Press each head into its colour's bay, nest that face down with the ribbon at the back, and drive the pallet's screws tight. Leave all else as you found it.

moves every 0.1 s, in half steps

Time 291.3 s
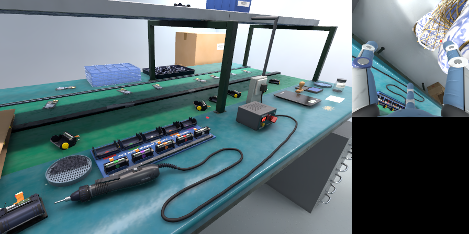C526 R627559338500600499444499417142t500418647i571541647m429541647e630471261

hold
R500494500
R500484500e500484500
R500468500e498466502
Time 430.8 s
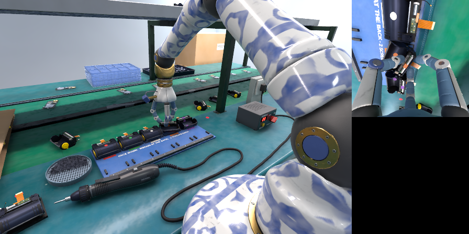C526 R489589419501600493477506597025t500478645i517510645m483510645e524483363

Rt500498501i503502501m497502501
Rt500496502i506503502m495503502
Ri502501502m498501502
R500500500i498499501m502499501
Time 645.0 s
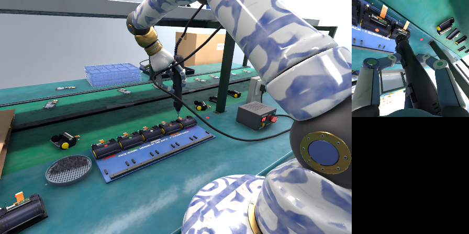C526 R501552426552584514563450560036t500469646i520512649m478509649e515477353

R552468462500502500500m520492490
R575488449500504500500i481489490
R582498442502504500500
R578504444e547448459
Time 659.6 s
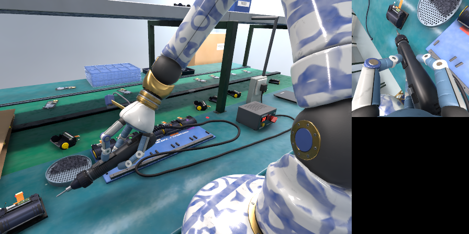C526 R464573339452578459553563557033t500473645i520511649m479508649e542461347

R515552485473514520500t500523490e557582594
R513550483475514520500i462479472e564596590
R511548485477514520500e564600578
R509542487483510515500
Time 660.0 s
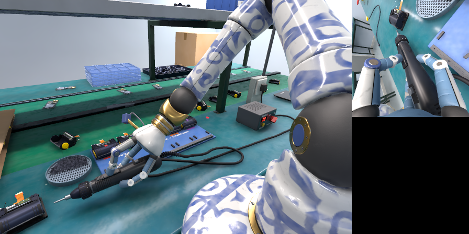C526 R466584336435559452547581536033t500473645i519512649m479508649e555480366

R505536492489506509500
R504532498
R504526500
R502520498
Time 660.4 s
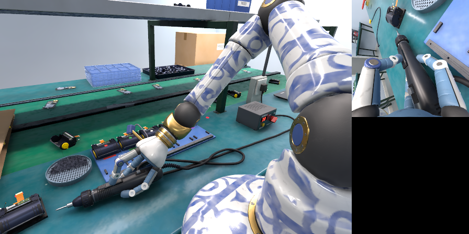C526 R466591335433556451545583533033t500473645i519512649m479508649e559492372

R500510500500502500500
hold
hold
hold
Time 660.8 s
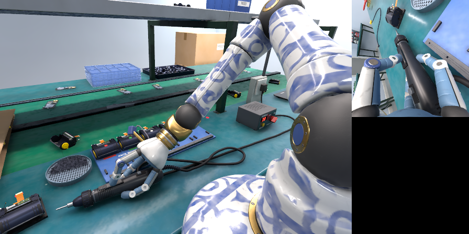C526 R466591335432555451544584532033t500473645i520511649m479508649e560494373

Ri461480471
hold
hold
hold
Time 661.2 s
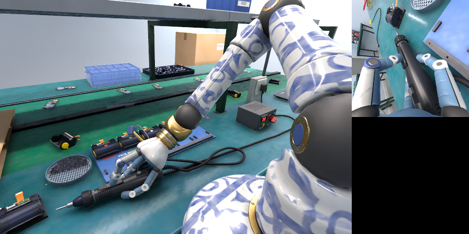C526 R466591335432555451544584532033t500473645i520512649m479508649e560494373

hold
hold
hold
hold
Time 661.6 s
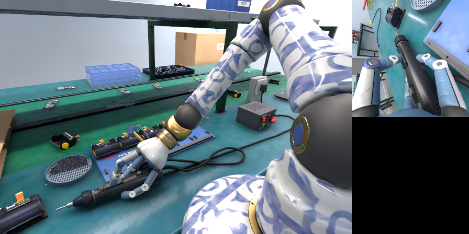C526 R466591335432555451544584532033t500473645i520512649m479508649e560494373

hold
hold
hold
hold
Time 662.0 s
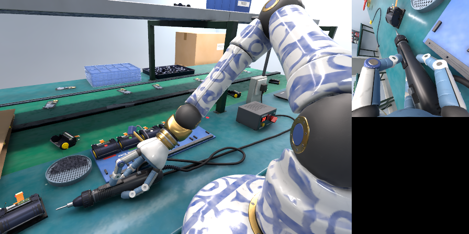C526 R466591335432555451544584532033t500473645i520512649m479508649e560494373

hold
hold
hold
hold
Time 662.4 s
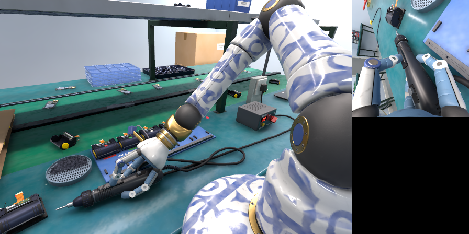C526 R466591335432555451544584532033t500473645i520512649m479508649e560494373

hold
hold
hold
hold
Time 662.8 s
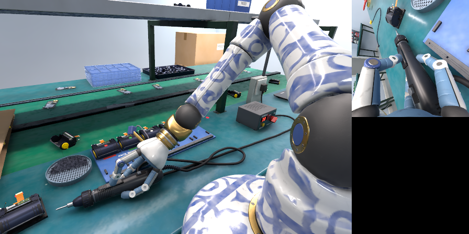C526 R466591335432555451544584532033t500473645i520512649m479508649e560494373

hold
hold
Rt500522490i460481471m540482471
hold
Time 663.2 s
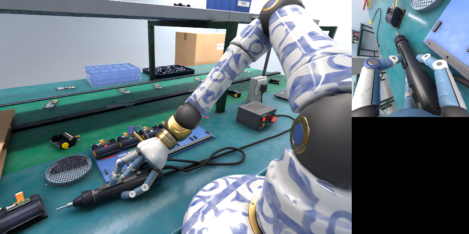C526 R466591335432555451544584532033t500473645i519512649m479508649e560494373

hold
hold
hold
hold
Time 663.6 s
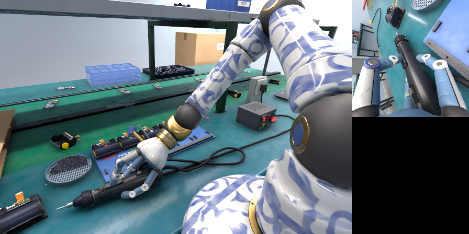C526 R466591335432555451544584532033t500473645i519512649m479508649e560494373

hold
hold
hold
hold
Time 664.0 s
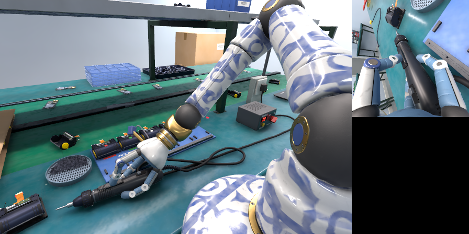C526 R466591335432555451544584532033t500473645i519512649m479508649e560494373

hold
hold
hold
hold
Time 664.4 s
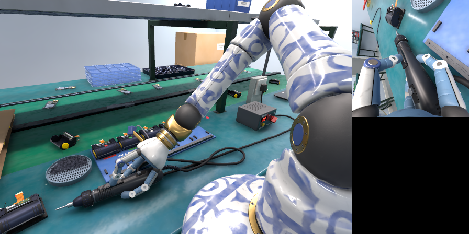C526 R466591335432555451544584532033t500473645i519512649m479508649e560494373

hold
hold
hold
hold
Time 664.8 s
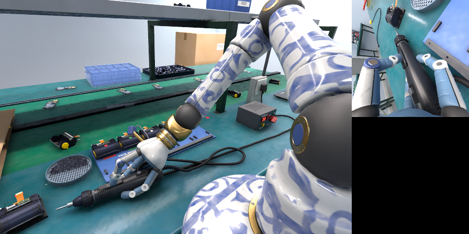C526 R466591335432555451544584532033t500473645i519512649m479508649e560494373

hold
hold
hold
hold
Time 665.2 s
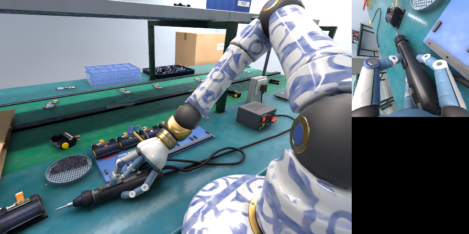C526 R466591335432555451544584532033t500473645i519512649m479508649e560494373

hold
hold
hold
hold
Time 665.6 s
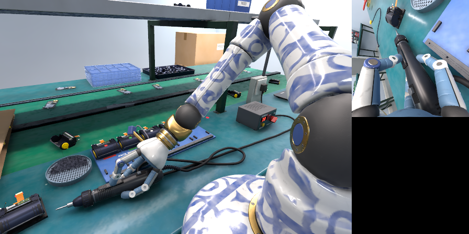C526 R466591335432555451544584532033t500473645i519512649m479508649e560494373

hold
hold
hold
hold
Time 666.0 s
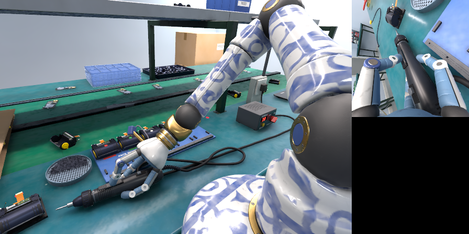C526 R466591335432555451544584532033t500473645i519512649m479508649e560494373

hold
hold
hold
Rt500521491i460481470m540483470
